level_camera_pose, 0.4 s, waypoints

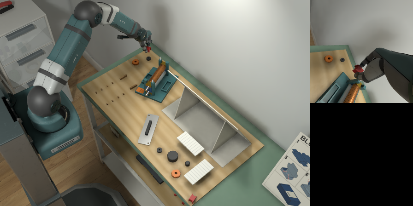R -69 1277 1365, 12 99 -5, 37 0 93, 6, tips 15 32 124, 16 62 126, 7 45 63. Base. Camera 1467, -2 78 62, 100 2 0
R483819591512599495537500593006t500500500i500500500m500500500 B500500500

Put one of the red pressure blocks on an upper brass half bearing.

R501825586512599493546501589000t502516495i502484495 B500500501
